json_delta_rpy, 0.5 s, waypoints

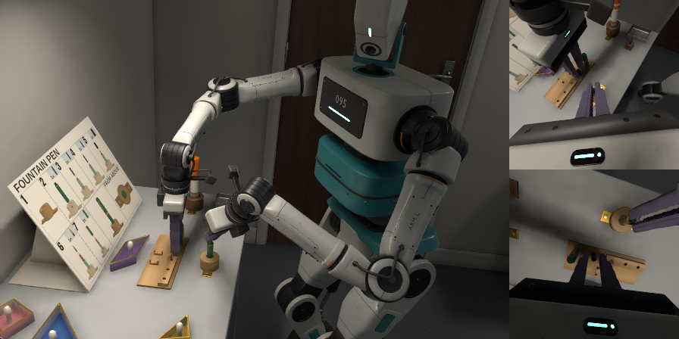R 542 -57 31, 0 0 -100, 34 94 0, 26. L 472 20 98, 15 -62 -77, -97 -23 0, 6. Camera 779 943 782, -36 -82 -45, -93 37 7

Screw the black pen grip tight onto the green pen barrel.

{"right": {"position": {"x": 0.1, "y": 0.0, "z": 0.1}, "grip": 0.06}, "left": {"position": {"x": 0.0, "y": -0.3, "z": 0.5}, "rotation": {"roll": 0.0, "pitch": -0.1, "yaw": 0.0}, "grip": 0.17}}
